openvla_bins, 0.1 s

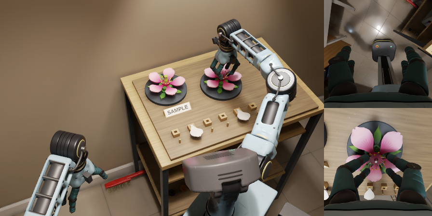R 257 -150 1476, 5 61 79, 87 -41 26, 37, tips 18 -26 131, 19 27 131, -19 27 131, -19 -27 131. L -227 235 1041, 1 65 76, 61 -61 51, 112, tips 19 66 131, 19 -66 131, -19 -66 131, -19 66 131. Base. Camera 1132, -1 -65 -76

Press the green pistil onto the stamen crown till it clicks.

142 131 121 127 129 129 78 128 127 128 128 129 128 128 129 128 128 127 128 128 128 128 128 128 128 255 128 128 128 128 128 128 128 128 128 128 128 128 128 128 128
